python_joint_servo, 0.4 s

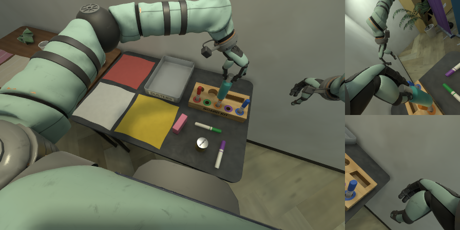R joints 64 81 -69 113 73 -64 82, 503 -305 226, 0 5 -100, 100 -7 0, 30, tips 12 18 105, 17 61 105, 3 61 105. L joints 88 32 -74 79 127 -66 -14, 481 -64 278, -1 0 -100, 1 100 0, 13, tips 12 -25 105, 18 -50 106, 3 -52 105. Torso joints 326. Base. Head 17 57. Camera 85 19 639, 47 16 -87, 29 -96 -2
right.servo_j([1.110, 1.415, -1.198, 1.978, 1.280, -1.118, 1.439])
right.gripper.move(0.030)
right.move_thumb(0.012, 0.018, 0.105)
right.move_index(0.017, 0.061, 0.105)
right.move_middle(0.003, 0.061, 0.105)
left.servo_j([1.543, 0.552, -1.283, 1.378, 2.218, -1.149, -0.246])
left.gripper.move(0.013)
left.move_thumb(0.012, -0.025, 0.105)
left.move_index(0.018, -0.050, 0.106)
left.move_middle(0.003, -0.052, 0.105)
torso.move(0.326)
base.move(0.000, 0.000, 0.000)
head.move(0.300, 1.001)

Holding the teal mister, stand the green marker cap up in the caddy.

right.servo_j([1.095, 1.340, -1.214, 2.085, 1.181, -1.244, 1.650])
left.servo_j([1.510, 0.533, -1.214, 1.117, 2.341, -1.314, -0.442])
left.gripper.move(0.000)
left.move_thumb(0.015, -0.043, 0.099)
left.move_index(0.017, -0.037, 0.101)
left.move_middle(0.003, -0.046, 0.103)
